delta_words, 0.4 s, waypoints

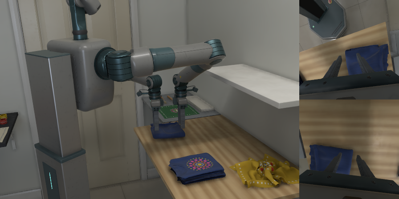R 148 684 1673, 0 100 0, 8 0 -100, 61. L 3 685 1661, 0 100 1, -8 -1 100, 61. Base. Camera 764, -1 30 95, 100 5 0

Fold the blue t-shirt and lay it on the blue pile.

R down 18 away 2 L right 1 down 17 near 1 B500500500
